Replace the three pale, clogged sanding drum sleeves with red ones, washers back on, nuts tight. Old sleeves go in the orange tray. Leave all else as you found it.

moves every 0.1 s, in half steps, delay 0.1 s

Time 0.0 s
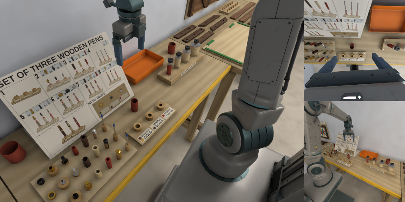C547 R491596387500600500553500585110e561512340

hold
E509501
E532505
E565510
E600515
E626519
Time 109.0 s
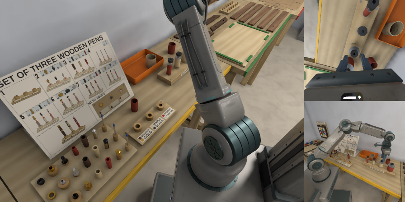C547 R556625466500600500404500527040e529548384

hold
R503500499500500500500
R501506498
R503522499
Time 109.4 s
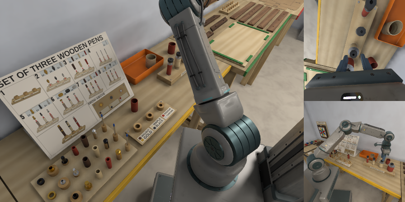C547 R555626465500600500404500528040e527550384

R503532499
R501532498
R501522498
R501514498
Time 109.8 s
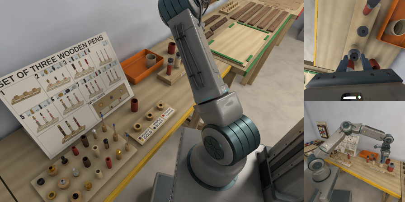C547 R556631465500600500404500528040e527551385

R501508498
R500504500
hold
hold
R500500500500502500460
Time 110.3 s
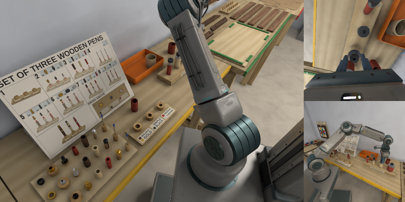C547 R556633465500600500404500528040e526552386

hold
hold
hold
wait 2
R500500500500452500500
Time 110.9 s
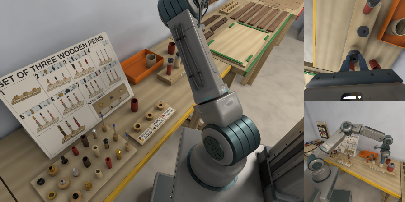C547 R556633465500600500404500529025e526552386

R501500498501404498500
R501500498501382498500
R501500498501382498500
R501500498501380498500
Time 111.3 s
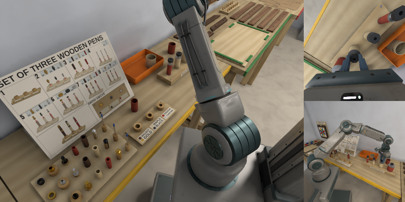C547 R556633465500600500403500476025e530549385

R501500498501380498500
R501500498501380498500
R501500498501380498500
R501500498501380498500
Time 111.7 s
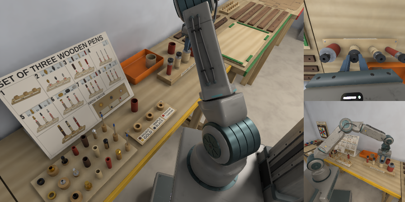C547 R556633465500600500454499411025e536545384

R503500499501380498500
R503500499501380498500
R503500499501380498500
R503500499501380498500
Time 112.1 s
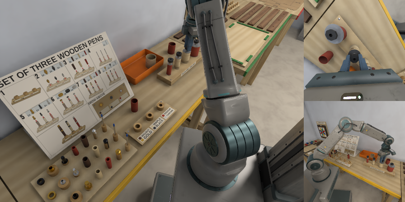C547 R556633465500600499537499407025e543542384

R503500499501380498500
R503500499503380499500
R503500499503380499500
R503500499501380498500
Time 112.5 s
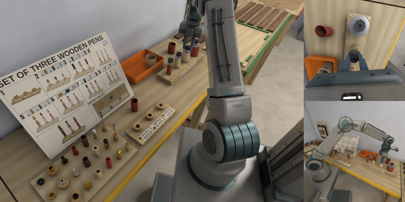C547 R556633465500600499595500467025e549541384

R503500499501380498500
R503500499501382498500
R503500499501382498500
R503500499501380498500
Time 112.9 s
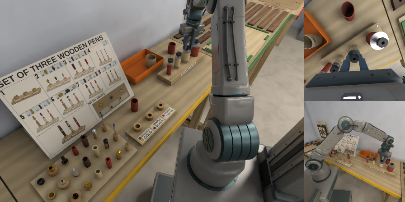C547 R556633465500600500587500550025e556540384

R503500499501380498500
R503502499501380498500
R503502499501380498500
R503502499501380498500
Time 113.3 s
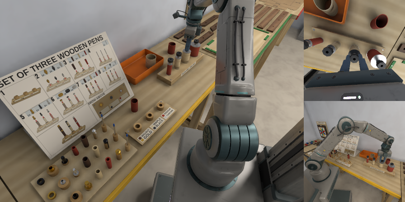C547 R556633465500600499519501598025e562540384

R504502498501380498500
R504502498501380498500
R504502498500380500500
R504502498500380500500
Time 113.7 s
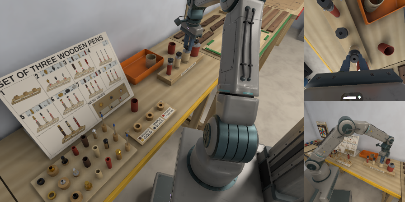C547 R556632465500600500438500579025e568540384

R504502498500386500500
R504502498500408500500
R504502498500434500500
R504502498500448500500e525506501
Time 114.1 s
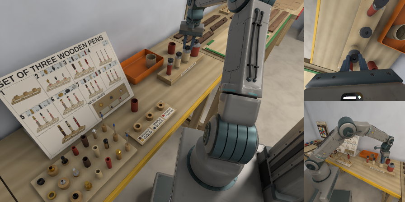C547 R556632465500600500401500513025e574542385

R504504498500452500500e538514502
R504504498500456500500e558526504
R504504498500474500500
R504504498500490500510e524510503
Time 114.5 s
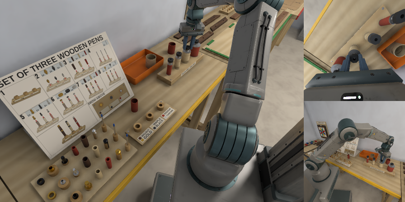C547 R556632465500600500403500477025e581545386

R504504498500500500508
hold
R498500499
R497500498500512500500
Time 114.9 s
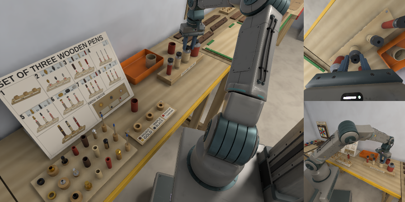C547 R556633465500600500404500473033e585546386

R498500499500554500500
R500500500500598500500
R497498501500622500500
R497498501500626500500
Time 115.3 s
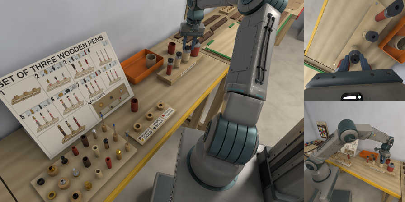C547 R556633465500600500400500509033e582544386

R500498500500626500500
R500498500502626501500
R500500500500626500500e473492495
R500500500500626500500
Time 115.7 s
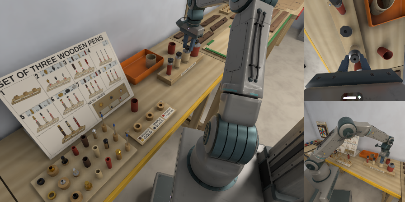C547 R556633465500600500445500583033e574541385

R502500501500626500500
R503498499500626500500
R500498500500626500500
R500500500500626500500
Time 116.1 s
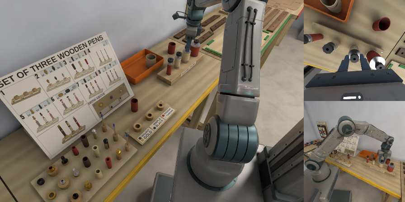C547 R556633465500600500531500595033e568540384

R500500500500624500500
R501500498502624501500
R500500500502626501500
R500500500499626502500
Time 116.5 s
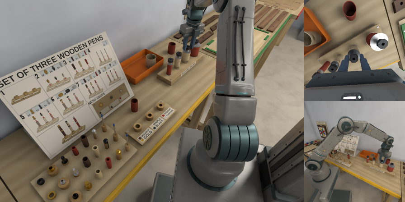C547 R556633465500600500593500536033e560539384

R500500500499626502500e474504501
R500500500499626502500
R500498500500626500500
R498500499500624500500
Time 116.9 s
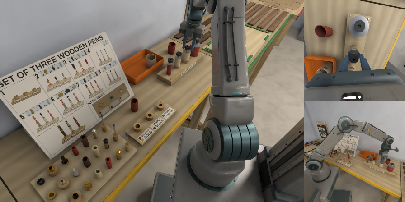C547 R556633465500600500586500449033e554540384

R498500499500624500500
R500500500502626501500
R499500502502626501500
R498500499499626502500
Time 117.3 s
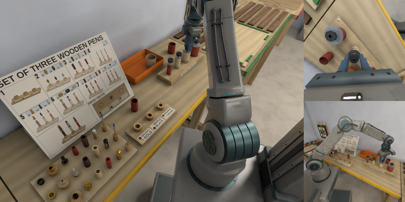C547 R556632465500600500514500401033e547541384

R500500500499626502500
R500500500500626500500
R498500499500624500500e471510501
R498498499500614500500
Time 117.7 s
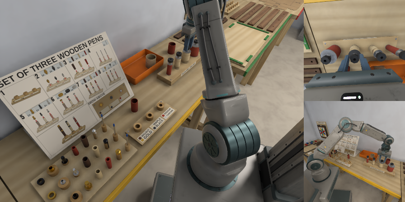C547 R556633465500600500431500428033e540544384

R500500500500572500500
R500502500500528500467
R500500500
R503498499
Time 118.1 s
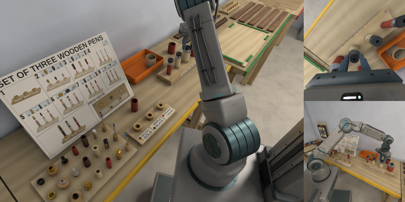C547 R556633465500600500403500474025e536545384

hold
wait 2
R503498499500450500500
R503498499500400500500
R503498499500376500500
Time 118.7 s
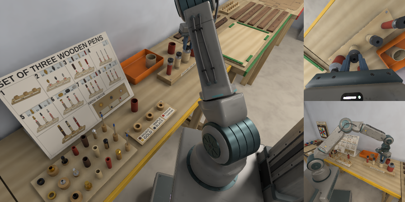C547 R556633465500600500407500463025e537545384

R503498499500374500500
R503498499501374498500
R503498499501374498500
R503498499501374498500
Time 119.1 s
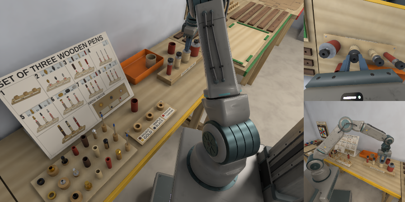C547 R556633465500600500471500404025e544542384

R503498499501374498500
R503500499501374498500
R503500499501374498500
R503500499501374498500e540492499
